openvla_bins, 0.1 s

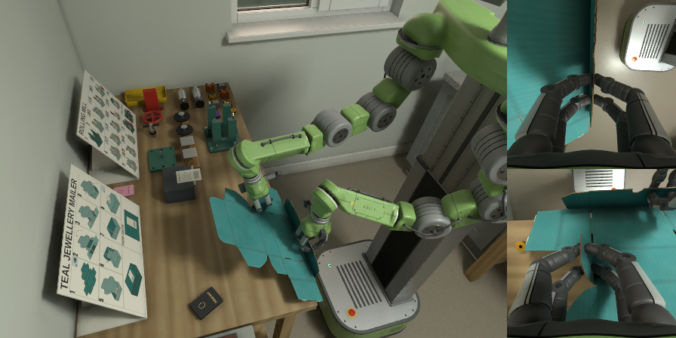R 34 119 1173, 24 62 74, 25 70 -67, 0, tips 18 -17 144, 18 -3 142, -18 5 145, -18 -8 146. L 183 253 1151, -12 70 70, 96 -11 27, 0, tips 18 7 144, 18 -5 143, -18 -5 143, -18 7 144. Base. Camera 1893, 4 -69 -72

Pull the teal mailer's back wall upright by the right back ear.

129 130 131 126 120 136 0 128 130 127 128 126 126 128 126 126 128 130 126 128 127 127 128 128 128 0 128 128 128 128 128 128 128 128 128 128 128 128 128 128 128
